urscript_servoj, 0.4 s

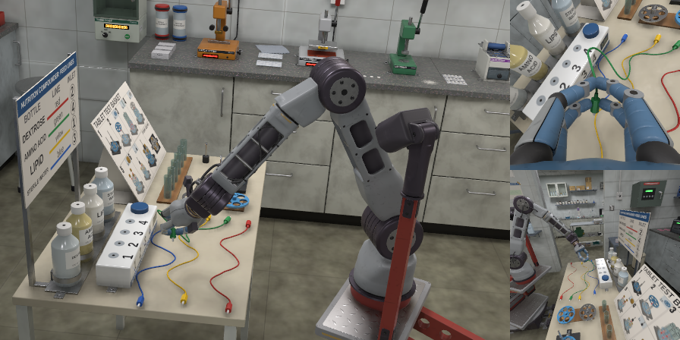R joints -39 22 119 -72 44 -133, 830 205 133, 64 -34 -69, -60 -78 -17, 0, tips 19 -3 146, 18 6 147, -18 13 145, -18 -12 145. Torso joints 330. Base. Camera -1 1514 1025, 38 -82 -42, -89 -45 7
servoj([-0.6747, 0.3761, 2.0733, -1.2522, 0.7736, -2.3280])
rq_move(255)
set_thumb([0.019, -0.003, 0.146])
set_index([0.018, 0.006, 0.147])
set_middle([-0.018, 0.013, 0.145])
set_ring([-0.018, -0.012, 0.145])
set_torso([0.330])
set_base([0.000, 0.000, 0.0000])

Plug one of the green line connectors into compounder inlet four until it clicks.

servoj([-0.5948, 0.4565, 2.1227, -1.8249, 0.8851, -2.0474])
set_thumb([0.019, 0.022, 0.131])
set_index([0.018, -0.029, 0.123])
set_middle([-0.018, -0.019, 0.127])
set_ring([-0.018, 0.020, 0.126])
